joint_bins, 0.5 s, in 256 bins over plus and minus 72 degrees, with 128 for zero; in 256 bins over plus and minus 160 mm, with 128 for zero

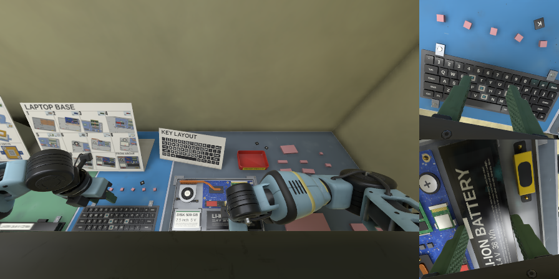R joints 75 29 -93 128 -129 94 9, 272 -80 20, 0 0 -100, -100 0 0, 57. L joints 96 81 -97 134 72 -76 55, 319 352 94, 0 1 -100, 0 -100 -1, 48. Torso joints 441. Base. Head 0 50. Camera 171 0 586, 64 0 -77, 0 -100 0

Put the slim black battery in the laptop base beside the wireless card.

126 128 126 124 125 125 126 111 128 128 128 127 128 128 128 111 128 128 128 128 128 128
